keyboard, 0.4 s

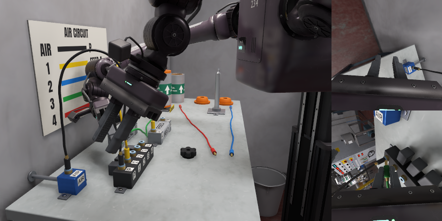R -138 266 658, 41 53 -74, -4 82 57, 12. L -104 166 422, -50 85 -16, -73 -32 60, 27. Base. Camera 356, 0 26 97, 100 1 0

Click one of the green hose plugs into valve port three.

R> d13 r10 w20 i7 e7 l13 x12
